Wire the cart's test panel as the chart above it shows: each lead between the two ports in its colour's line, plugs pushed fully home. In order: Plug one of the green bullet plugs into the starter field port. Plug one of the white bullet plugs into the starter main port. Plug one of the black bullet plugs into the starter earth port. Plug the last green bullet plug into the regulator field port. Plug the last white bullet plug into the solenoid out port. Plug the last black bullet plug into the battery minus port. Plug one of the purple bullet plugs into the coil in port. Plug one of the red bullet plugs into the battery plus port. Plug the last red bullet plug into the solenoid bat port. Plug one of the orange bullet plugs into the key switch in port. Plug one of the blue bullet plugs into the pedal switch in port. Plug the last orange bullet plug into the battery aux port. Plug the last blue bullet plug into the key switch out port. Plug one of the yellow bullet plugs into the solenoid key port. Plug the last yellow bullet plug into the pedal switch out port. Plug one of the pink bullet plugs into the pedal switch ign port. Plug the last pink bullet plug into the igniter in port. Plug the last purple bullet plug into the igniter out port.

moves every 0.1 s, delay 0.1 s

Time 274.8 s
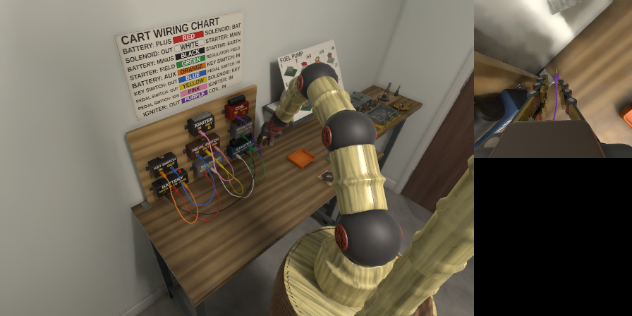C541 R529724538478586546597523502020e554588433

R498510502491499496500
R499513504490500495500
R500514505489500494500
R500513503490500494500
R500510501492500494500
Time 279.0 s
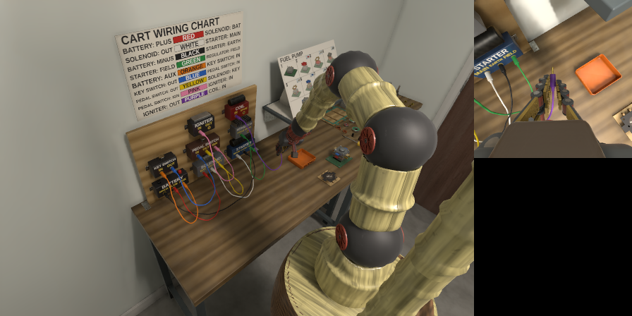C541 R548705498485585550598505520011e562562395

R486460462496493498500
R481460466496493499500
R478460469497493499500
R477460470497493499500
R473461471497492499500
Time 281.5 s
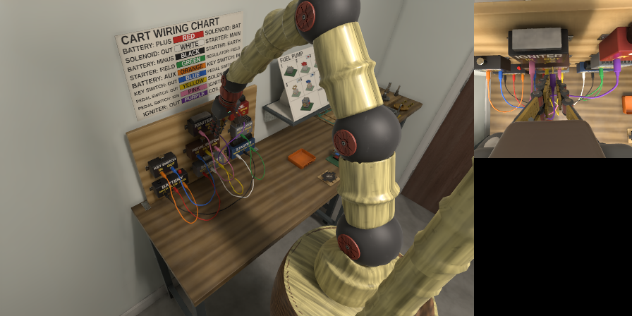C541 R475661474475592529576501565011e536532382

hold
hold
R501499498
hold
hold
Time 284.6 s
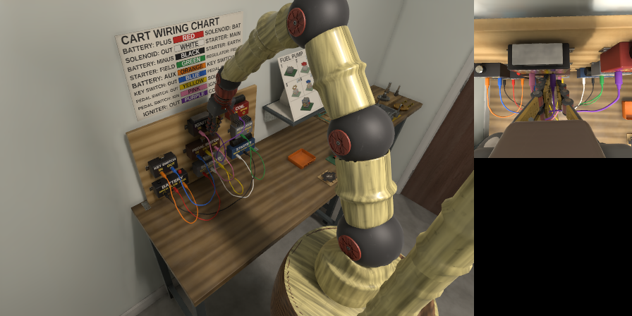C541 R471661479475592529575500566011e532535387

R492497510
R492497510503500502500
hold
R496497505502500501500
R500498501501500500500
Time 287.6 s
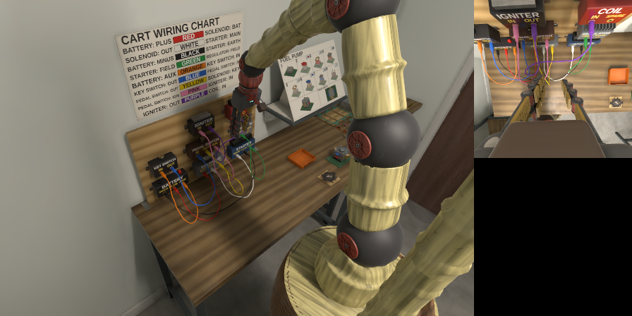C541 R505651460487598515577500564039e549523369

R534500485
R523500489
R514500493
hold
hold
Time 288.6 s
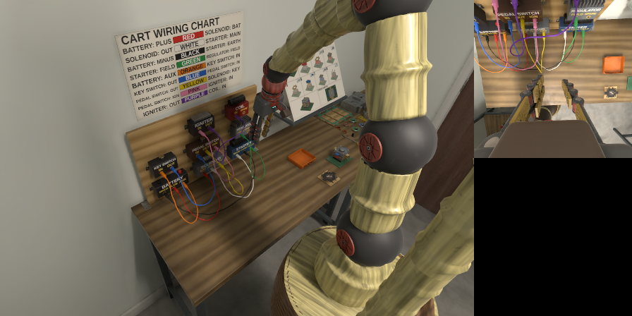C541 R516651456488598515577500564039e554521365

hold
R500498498
hold
hold
hold
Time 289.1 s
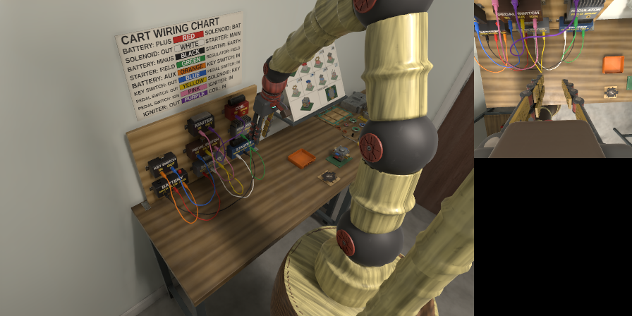C541 R516651455488598515577500564039e554521365

hold
hold
hold
hold
hold
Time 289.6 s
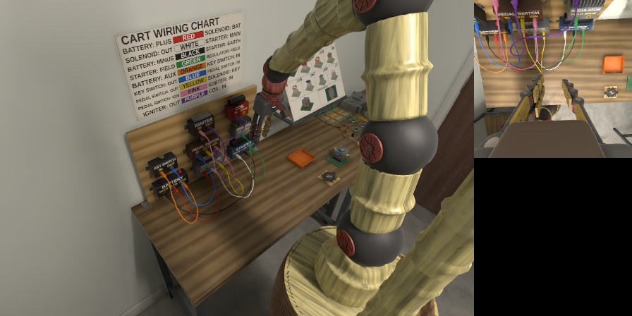C541 R516651455488598515577500564039e554521365

done
